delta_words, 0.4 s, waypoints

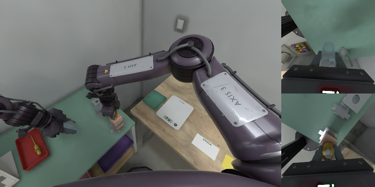R -145 532 293, 1 100 0, 9 0 100, 36. L -332 519 213, 31 94 16, -45 0 89, 43. Base. Camera 648, 0 77 64, 100 0 0

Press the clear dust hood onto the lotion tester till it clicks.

R down 1 cw 55 close 36 L up 70 near 1 tipaway 0 close 10 B500500500
